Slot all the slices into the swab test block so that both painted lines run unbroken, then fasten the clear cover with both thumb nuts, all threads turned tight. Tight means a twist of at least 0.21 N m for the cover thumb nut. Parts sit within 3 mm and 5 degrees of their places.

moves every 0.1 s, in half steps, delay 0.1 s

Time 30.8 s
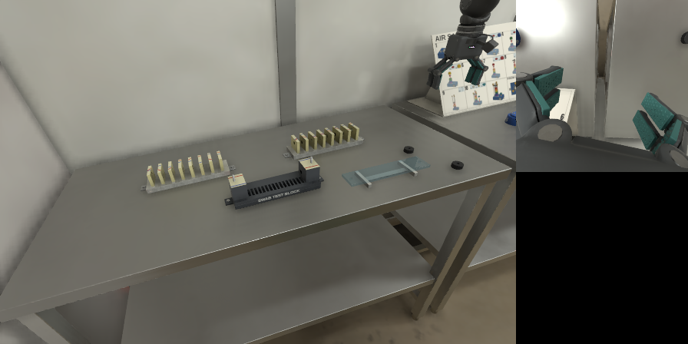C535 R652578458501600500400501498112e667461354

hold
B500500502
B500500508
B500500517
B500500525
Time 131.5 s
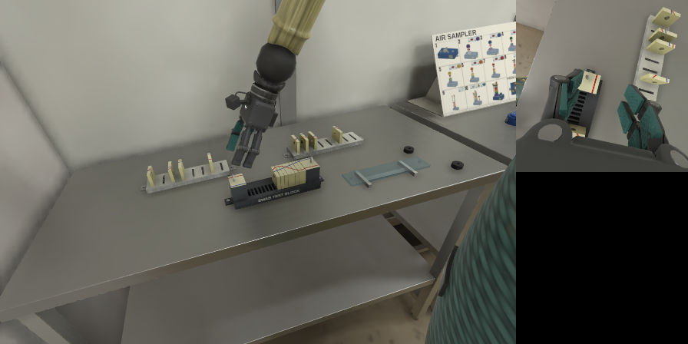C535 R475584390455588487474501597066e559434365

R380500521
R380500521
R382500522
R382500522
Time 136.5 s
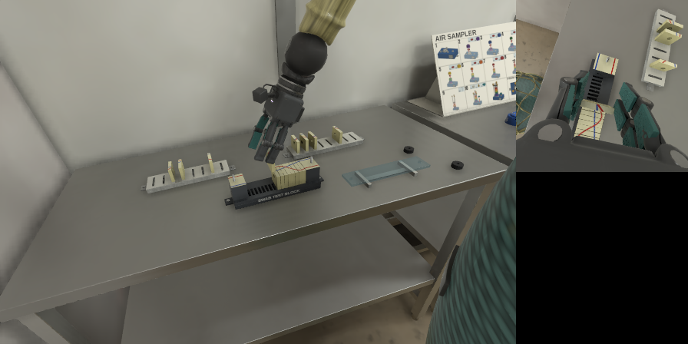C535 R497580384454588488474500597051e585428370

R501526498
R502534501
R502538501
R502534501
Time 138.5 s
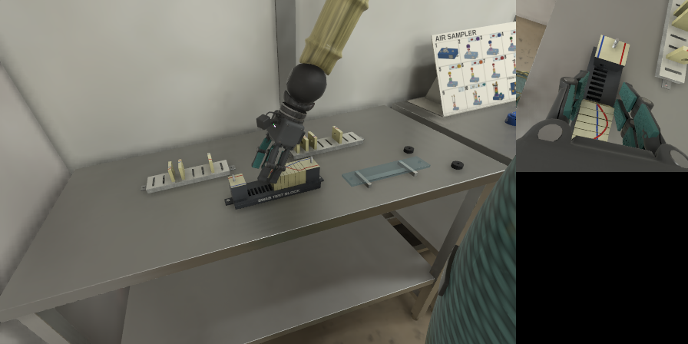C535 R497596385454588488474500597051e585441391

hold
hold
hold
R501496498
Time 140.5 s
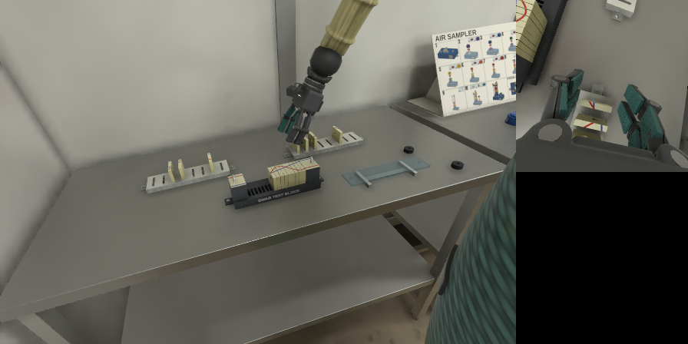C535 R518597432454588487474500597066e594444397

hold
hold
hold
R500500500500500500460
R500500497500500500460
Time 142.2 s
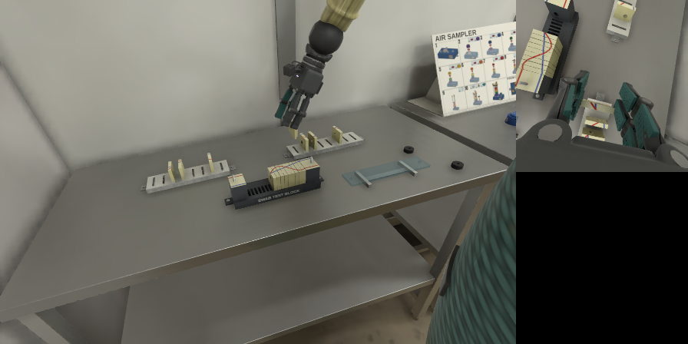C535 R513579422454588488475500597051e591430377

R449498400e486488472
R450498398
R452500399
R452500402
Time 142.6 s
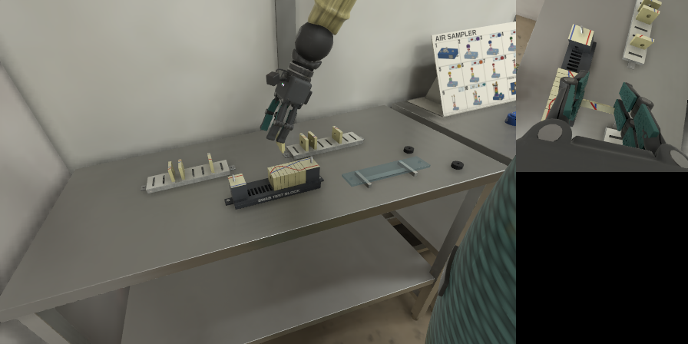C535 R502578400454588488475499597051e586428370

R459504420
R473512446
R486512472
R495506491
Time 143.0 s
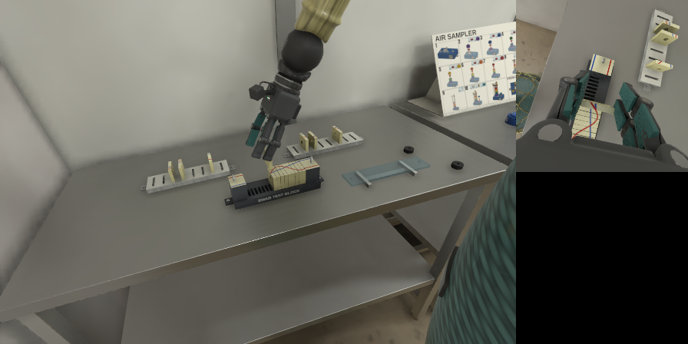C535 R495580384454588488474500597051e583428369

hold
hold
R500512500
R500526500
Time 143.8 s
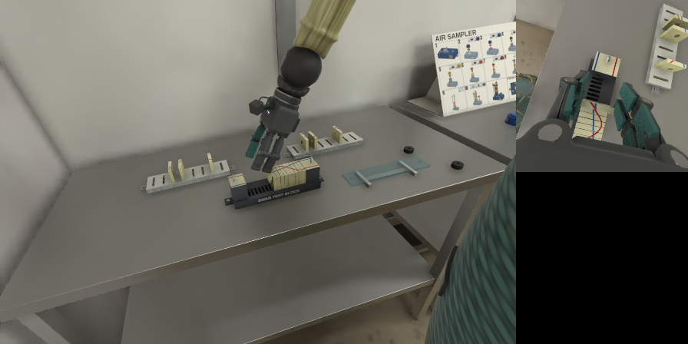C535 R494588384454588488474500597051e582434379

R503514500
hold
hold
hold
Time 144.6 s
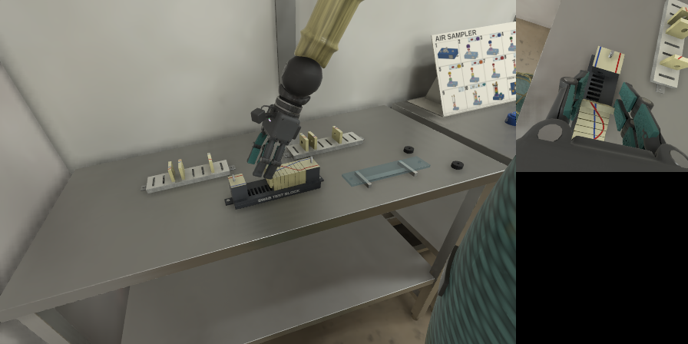C535 R495592384454588488474500597051e583438386

R500516500
R500516500
R500510500
hold
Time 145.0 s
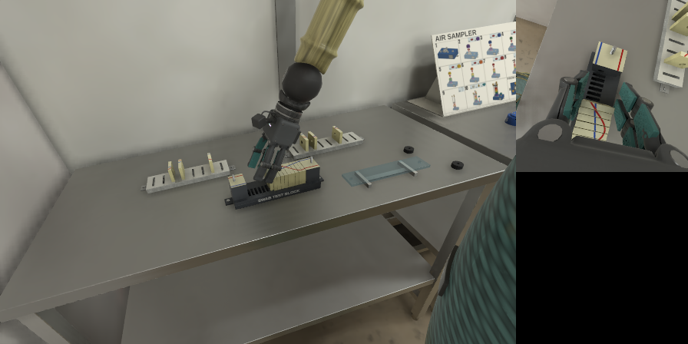C535 R495596384454588488474500597051e583441390

hold
R500500497500500500515
hold
R500500500
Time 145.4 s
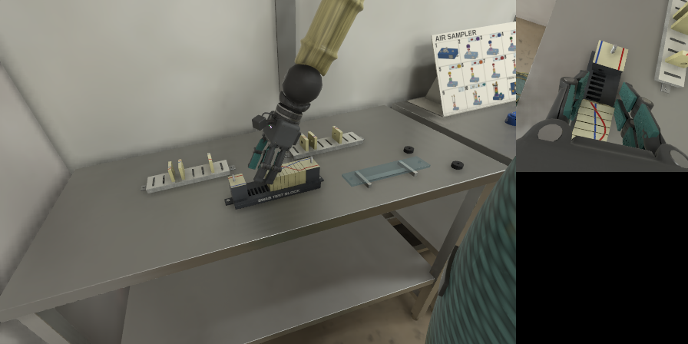C535 R495596384454588488474500597054e583441390

hold
R500496500
R498480499
R493460499
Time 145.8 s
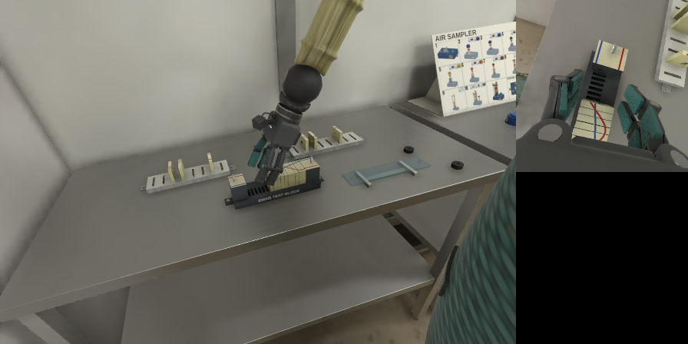C535 R495595384454588487474500597066e583439388

R465448509
R432448518
R405470528
R391492532
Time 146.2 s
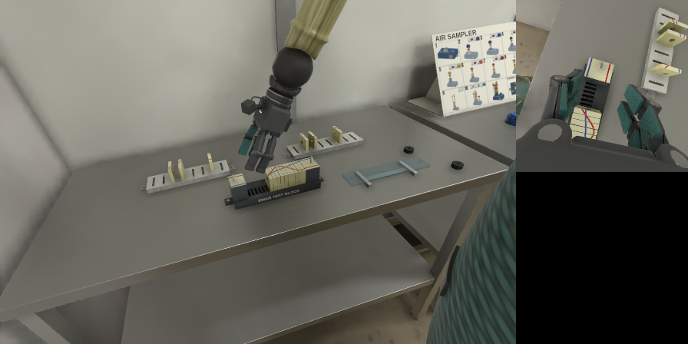C535 R485584387454588488474500597066e570433371

R390500534
R390500534
R389500533
R387502534
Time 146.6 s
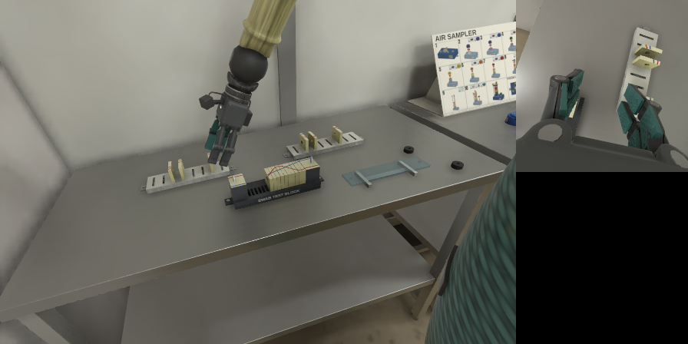C535 R460584394454588487474501597066e549439364

R387502534
R387500534
R390502534
R397510531
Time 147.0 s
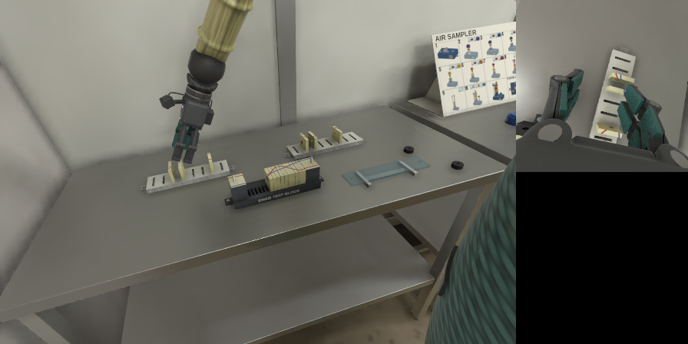C535 R436584401455588487474501597066e530450359

R427536522
R462558513
R485556509
R498542506
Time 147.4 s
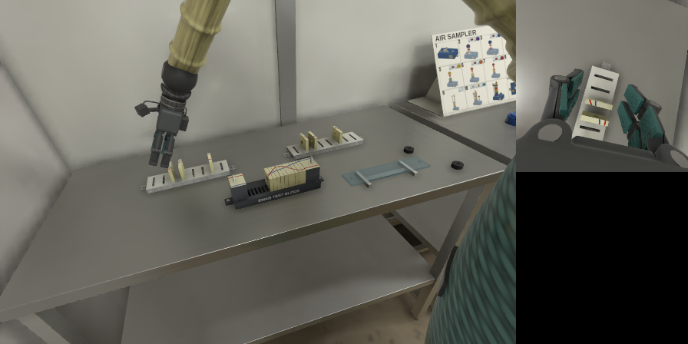C535 R422593405455588487474501597066e521461363

R502522501
hold
hold
R501500498500500500460
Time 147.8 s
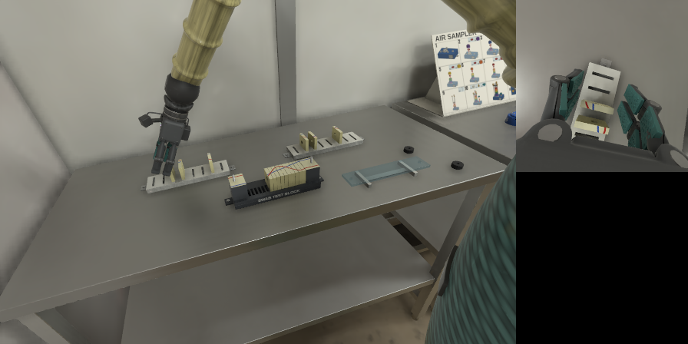C535 R422597406454588488474500597066e521463365

R500500500500500500460
R500500500500500500460
R501500498500500500460
R501496498500500500490
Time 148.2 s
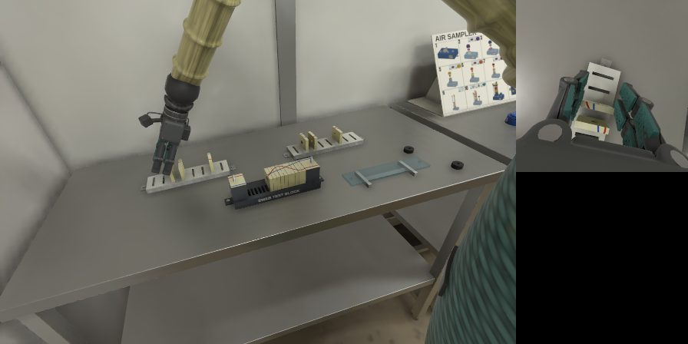C535 R422597406454588488474500597051e521463365

R500476500500500500490
R501450498500500500490
R508414496
R525396491
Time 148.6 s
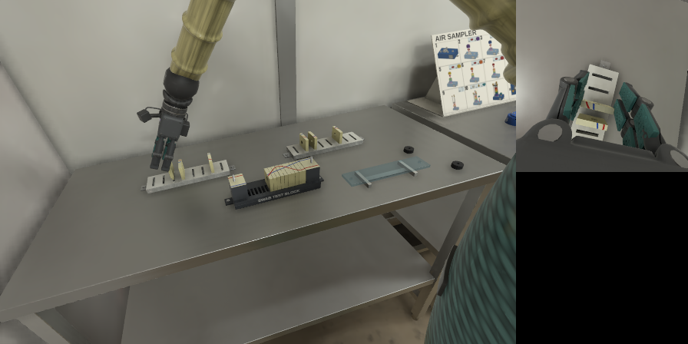C535 R422592406454588488474500597051e522460362

R562418479
R597454469
R617482464
R621494462
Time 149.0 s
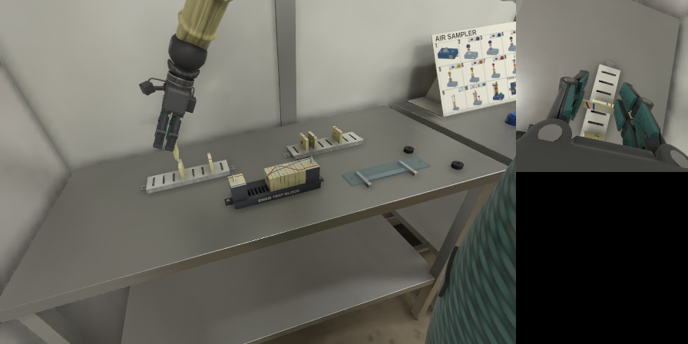C535 R438574401453587488475499597051e540441356

R620500459
R622502458
R623502459
R623502459
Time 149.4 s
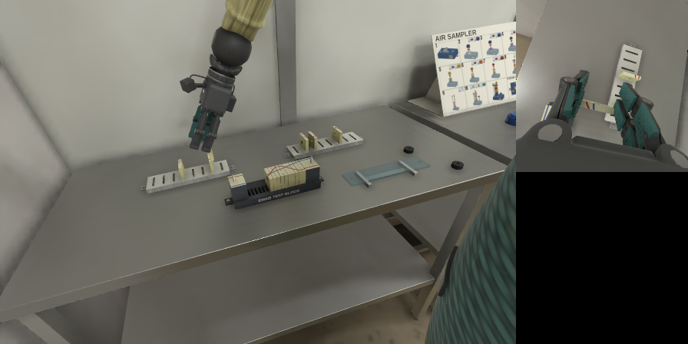C535 R461574393453587488475500597051e556433358

R620504459
R612508463
R575526475
R534540489
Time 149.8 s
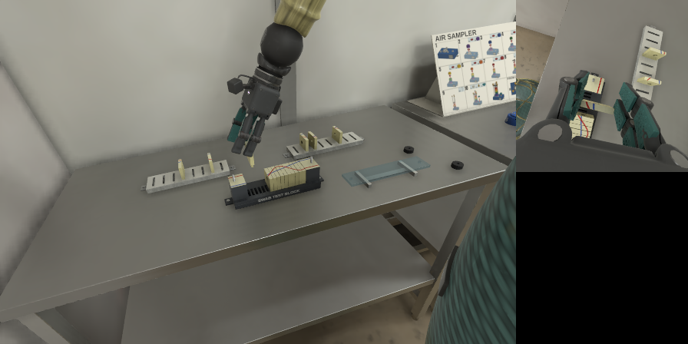C535 R487575384453587488475500597051e578426363

R510532497
hold
hold
hold
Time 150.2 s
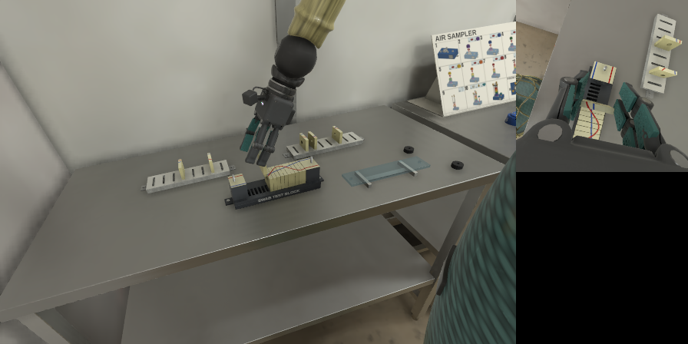C535 R492581383454588487474500597051e580428369

R500512500
R500526500
R500534500
R502538501
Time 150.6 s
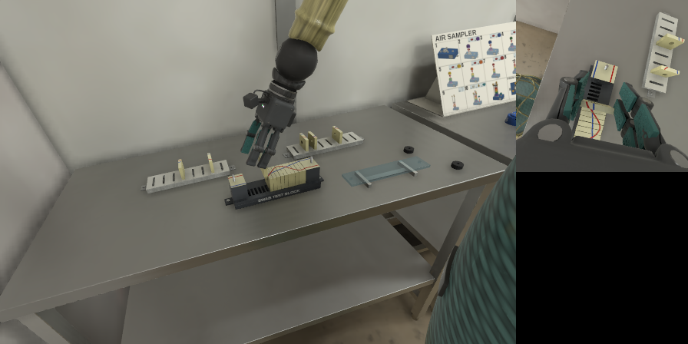C535 R492584383454588487474500597051e580432375

R503534500
R503528500
R503514500
hold
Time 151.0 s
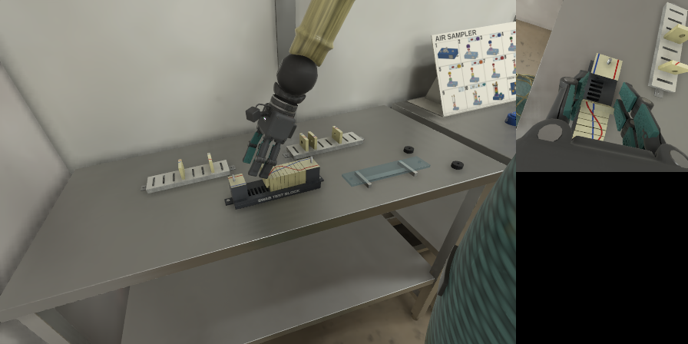C535 R492591383454588487474500597051e580437383

hold
R500500500
R502504501
R502510501
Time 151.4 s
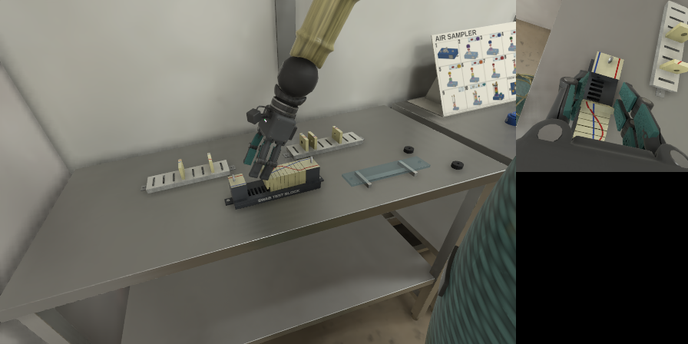C535 R493591383454588487474500597051e580437383

R500516500
R498518499
R498516499
R500508500
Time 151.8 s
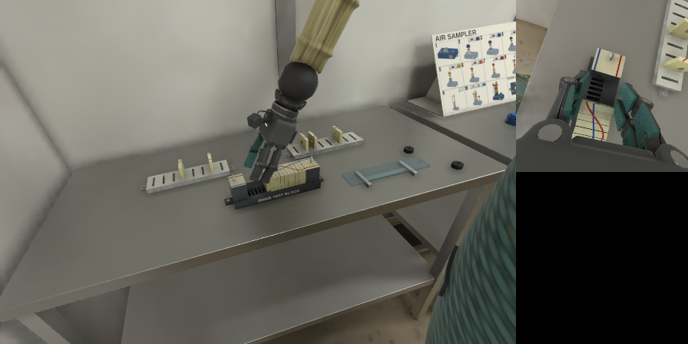C535 R493594383454588487474500597051e580440387

hold
hold
hold
R498500499501500498515
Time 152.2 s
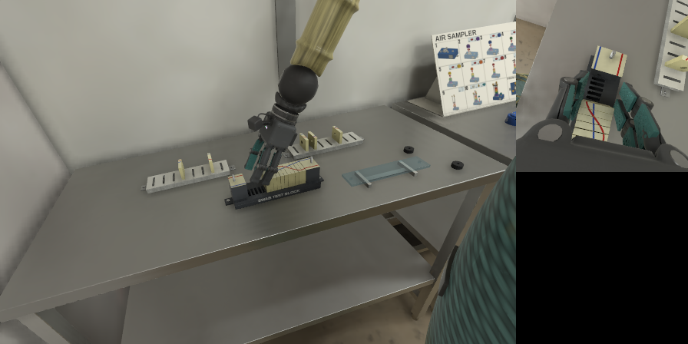C535 R493596383454588487474500597051e580441389

hold
hold
hold
R500486500
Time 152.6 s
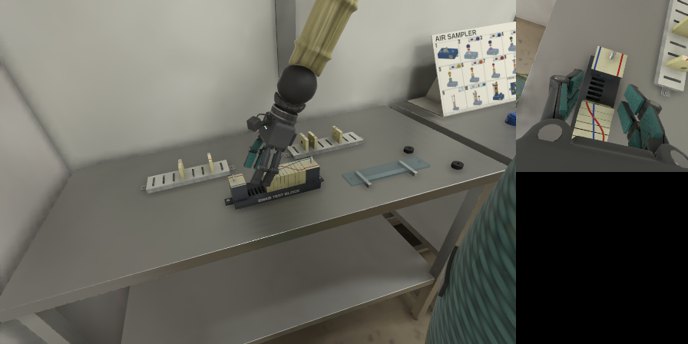C535 R492596383454588488474500597066e579441388

R500464500500498500500
R486450502502478501500
R464450510502446501500
R447464522500420500500
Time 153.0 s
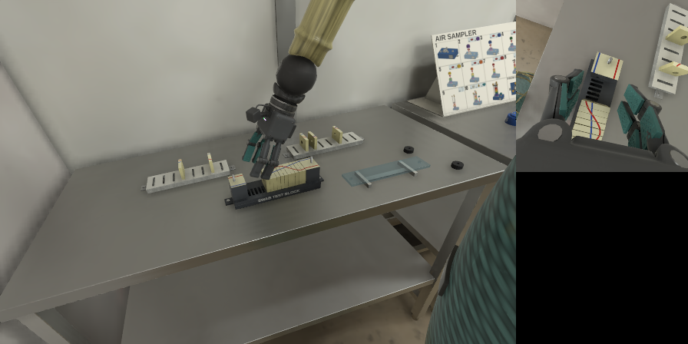C535 R491589384455588485468499595066e578435379

R441486527498406499500
R441500527498400499500
R441502527500400500500
R439500526500402500500
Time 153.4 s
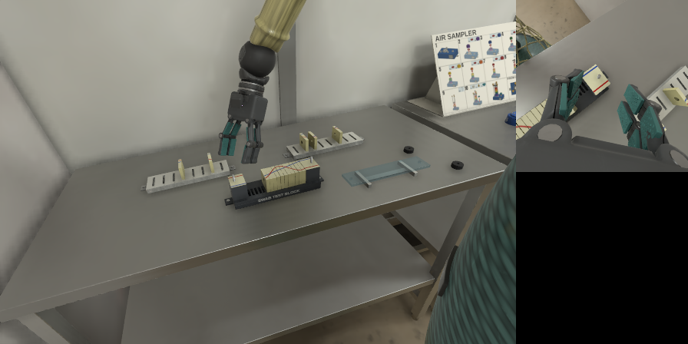C535 R478584390478588457411500545066e558443379

R439502526500402500500
R441502527500402500500
R440502529500402500500
R438502528499402502500
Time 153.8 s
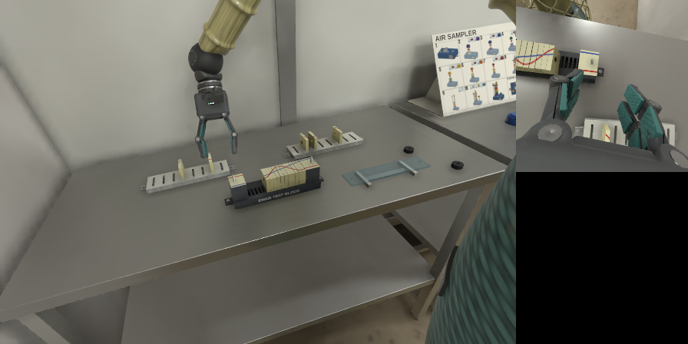C535 R466584395509588453402500481066e544455383

R439502526500402503500
R440502529502402501500
R440502529502400501500
R438504528502400501500
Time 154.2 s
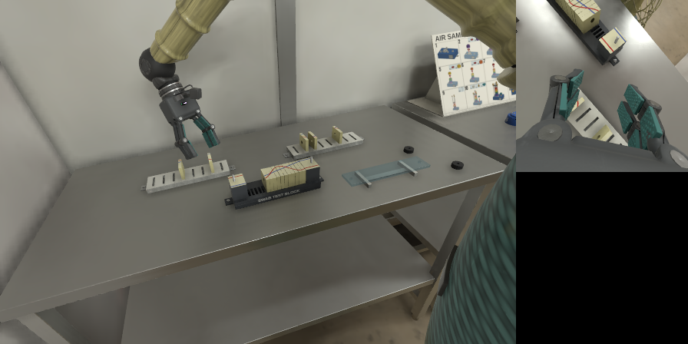C535 R451584403541588476449500414066e523473380

R437504529502402501500
R445518525502414501500
R461546518503438500500
R479560511503462500500
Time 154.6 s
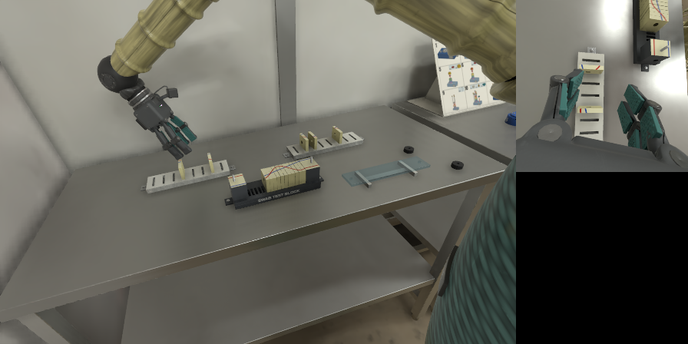C535 R440585408547588504509499400066e515479375

R491556505
R497538500
hold
R501502498499500502500
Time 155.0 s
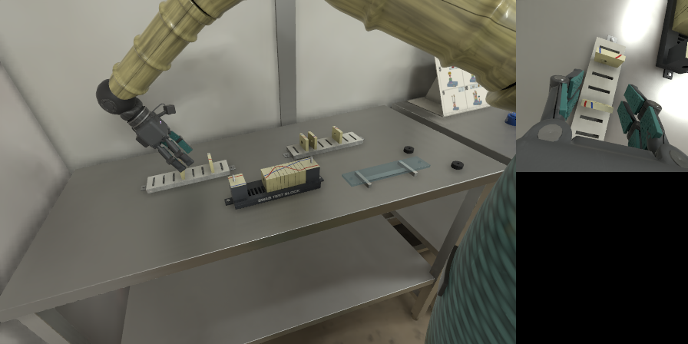C535 R436597410547588512526500403066e510486374

hold
hold
hold
R498500499500500500460
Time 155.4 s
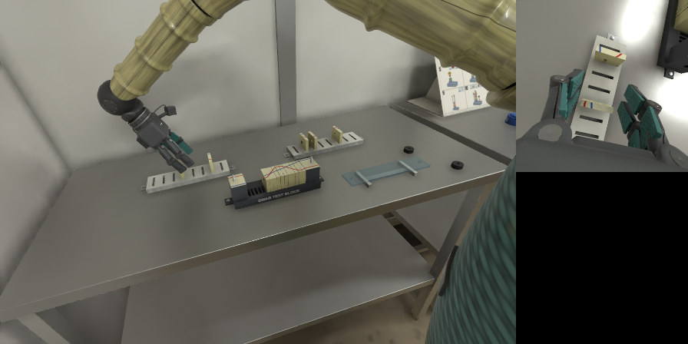C535 R437597410546588512526500403066e511486375

R500500500500500500460
R500500500500500500460
R500500500500500500490
R500496500500500500490
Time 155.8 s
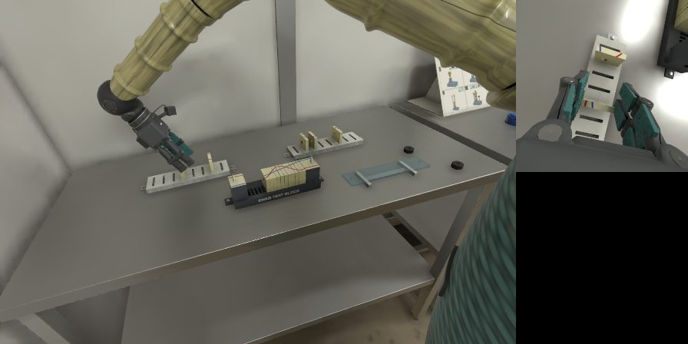C535 R437597410546588512526500403051e511486375

R501476498500500500490e508488503
R501448498e516474499
R505412496500508500500e522456494
R513394493500520500500e529448492
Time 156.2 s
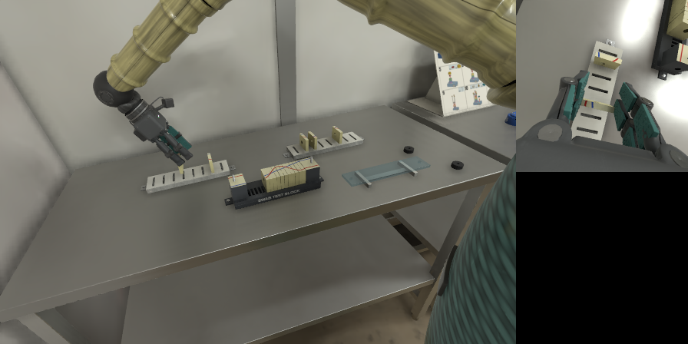C535 R437589409546588512525500403051e512483375

R532418482500552500500e535454504
R552458472498584499500
R559484470497596498500
R559494470498600499500
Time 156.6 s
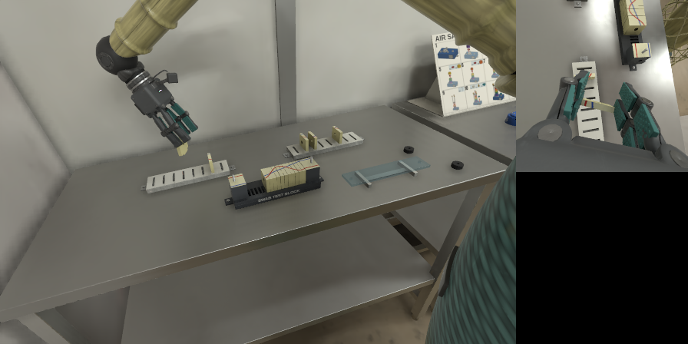C535 R447574404545588486470500404051e523470377

R559498467498600499500
R559498467498600499500
R557500469498600499500
R557500469497600500500
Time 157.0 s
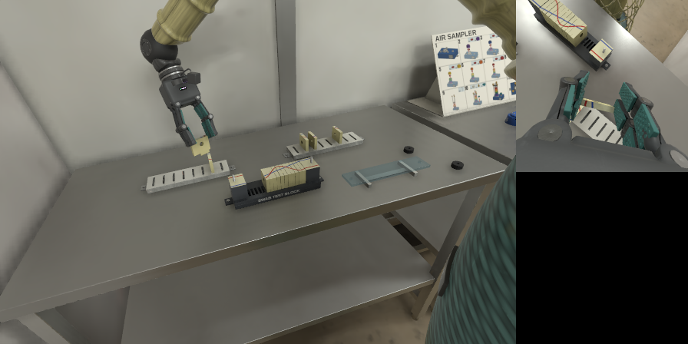C535 R459574397524588459413500451051e538457379

R557498469499600502500
R558498471500600500500
R558498471498600499500
R558500471498598499500
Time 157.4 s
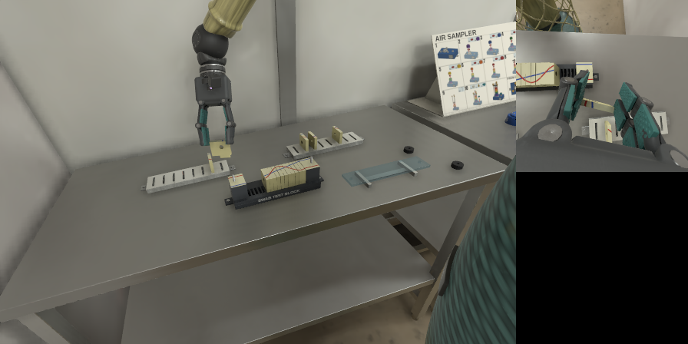C535 R470574391492588453401500515051e552445377

R558500474500598500500
R558498474501598498500
R556500473501596498500
R554506476501590498500
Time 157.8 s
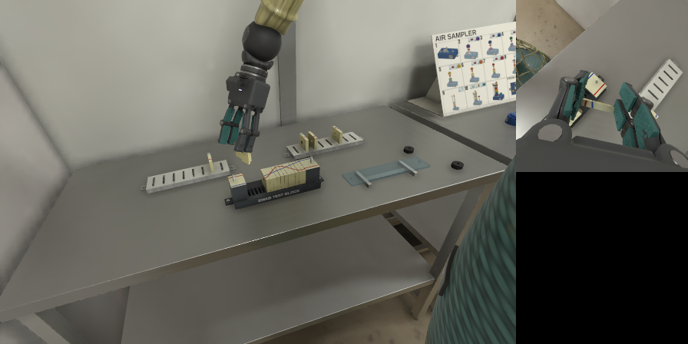C535 R484574385459588474446500584051e573428364

R538524484500562500500
R519540492500530500500
R506532499498510499500
hold
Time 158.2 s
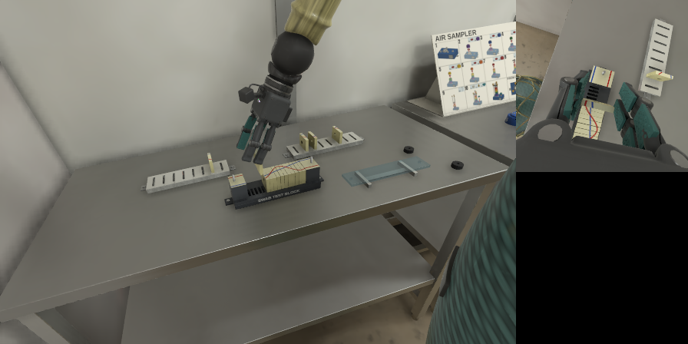C535 R490581383454588488475500597051e578428367

hold
R500496497
hold
hold
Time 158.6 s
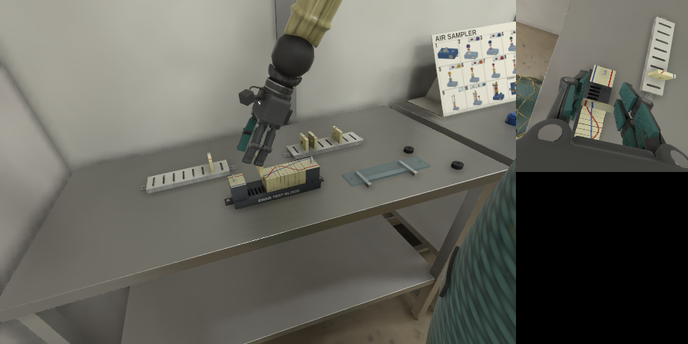C535 R490580382454588488474500597051e578428367

R500500500
R497500500
hold
hold
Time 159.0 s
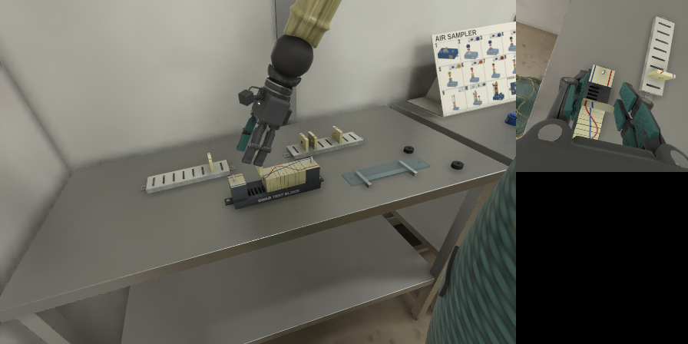C535 R489581383454588487474500597051e577428367

hold
hold
R501512498
R503524500
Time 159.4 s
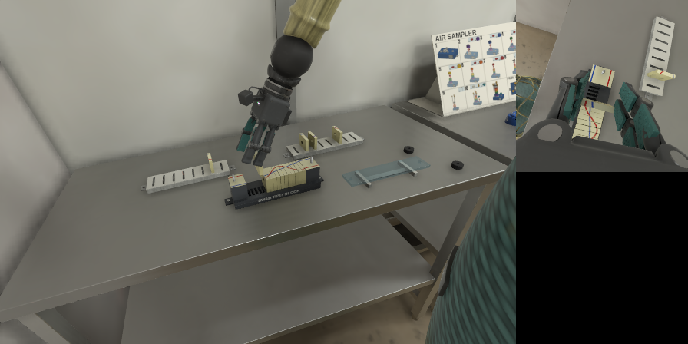C535 R489581383454588488474500597051e577429367

R502534501
R502538501
R503534500
R503528500
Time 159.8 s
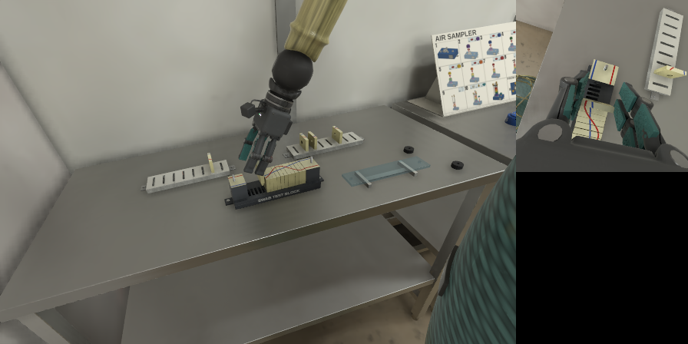C535 R490589383454588487474500597051e577435379

R503514500
hold
hold
hold
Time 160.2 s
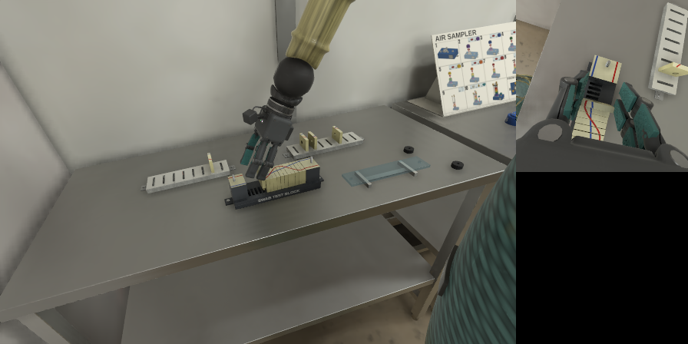C535 R490591383454588487474500597051e578437382

hold
hold
R500498497
hold
hold
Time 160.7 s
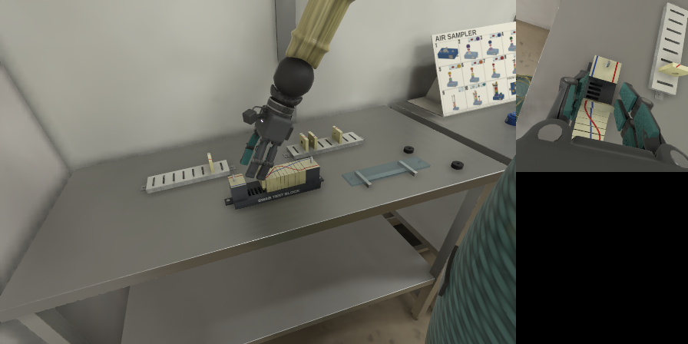C535 R490591383454588487474500597051e578437382

hold
R502502501
R504504501
R503508500
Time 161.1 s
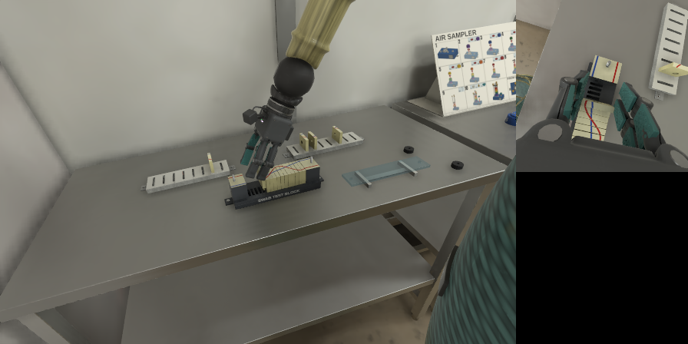C535 R491592383454588487474500597051e578437382

R500514500
R499516502
R500516500
hold
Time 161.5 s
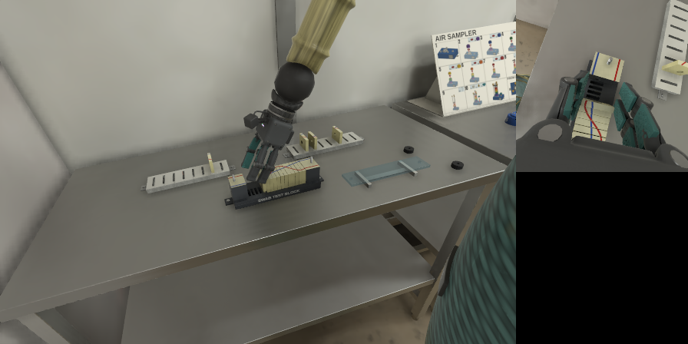C535 R491594383454588487474500597051e578439386

hold
hold
R500500500501500498515
hold
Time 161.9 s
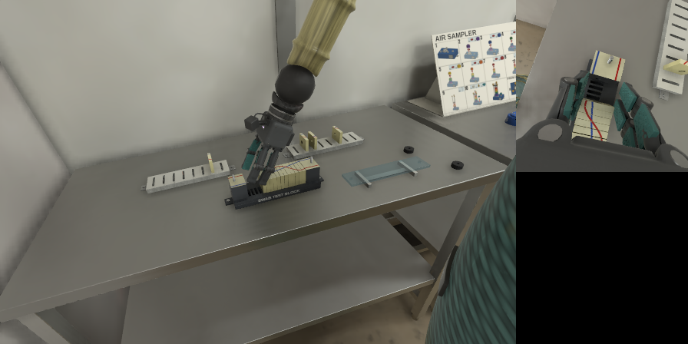C535 R491595383454588488474500597051e579441388

hold
hold
R500488500
R500468500
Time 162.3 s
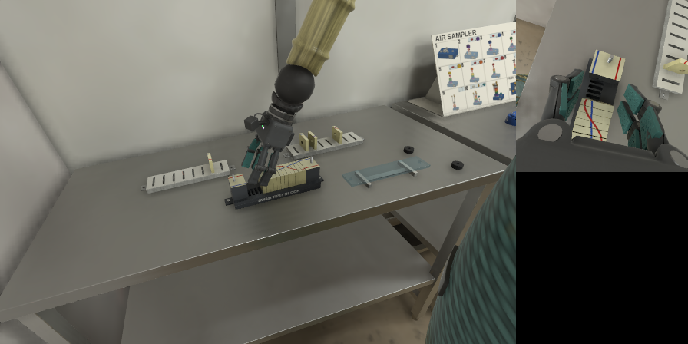C535 R491595383454588488474500597066e578440387

R515452514
R538450542
R558462573
R570484590
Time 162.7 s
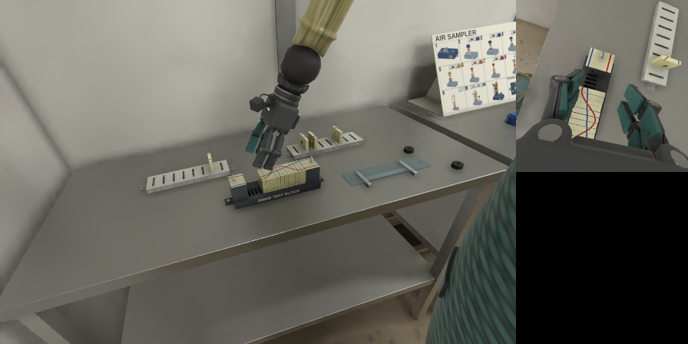C535 R498584392454588488474500597066e584431375

R574498593
R576502594e549508528
R576500594e546510528
R576502594e537510524
